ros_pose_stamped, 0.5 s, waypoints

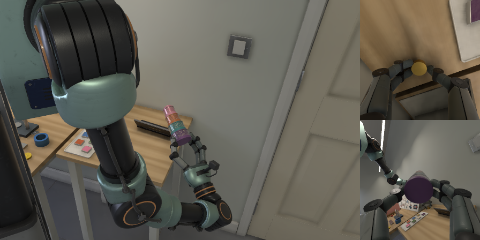R 364 -10 239, 1 89 45, 95 14 -29, 47, tips 0 -36 145, 12 28 146, -12 28 146. L 285 561 17, 0 0 -100, -95 -32 0, 27, tips 0 22 145, 12 -22 147, -12 -22 146. Base. Camera 3 -591 804, 41 70 -58, 88 -46 7
right_pose: {position: {x: 0.3641, y: -0.0099, z: 0.2391}, orientation: {x: -0.426, y: -0.302, z: -0.501, w: 0.690}}
right_gripper: {position: 0.0466}
right_thumb: {thumb_x: 0.0000, thumb_y: -0.0356, thumb_z: 0.1450}
right_index: {index_x: 0.0115, index_y: 0.0281, index_z: 0.1464}
right_middle: {middle_x: -0.0115, middle_y: 0.0281, middle_z: 0.1462}
left_pose: {position: {x: 0.2850, y: 0.5609, z: 0.0166}, orientation: {x: -0.813, y: 0.583, z: -0.002, w: 0.000}}
left_gripper: {position: 0.0275}
left_thumb: {thumb_x: 0.0000, thumb_y: 0.0225, thumb_z: 0.1453}
left_index: {index_x: 0.0115, index_y: -0.0222, index_z: 0.1465}
left_middle: {middle_x: -0.0115, middle_y: -0.0221, middle_z: 0.1465}
base: {forward: 0.0000, left: 0.0000, turn_left: 0.000}

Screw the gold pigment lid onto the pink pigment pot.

right_pose: {position: {x: 0.3637, y: -0.0096, z: 0.2394}, orientation: {x: -0.425, y: -0.302, z: -0.501, w: 0.691}}
right_gripper: {position: 0.0317}
right_thumb: {thumb_x: 0.0000, thumb_y: -0.0031, thumb_z: 0.1342}
right_index: {index_x: 0.0115, index_y: 0.0011, index_z: 0.1373}
right_middle: {middle_x: -0.0115, middle_y: 0.0013, middle_z: 0.1372}
left_pose: {position: {x: 0.2833, y: 0.5609, z: 0.0147}, orientation: {x: -0.813, y: 0.582, z: -0.002, w: 0.000}}
left_gripper: {position: 0.0074}
left_thumb: {thumb_x: 0.0000, thumb_y: -0.0079, thumb_z: 0.1303}
left_index: {index_x: 0.0115, index_y: 0.0020, index_z: 0.1371}
left_middle: {middle_x: -0.0115, middle_y: 0.0022, middle_z: 0.1372}
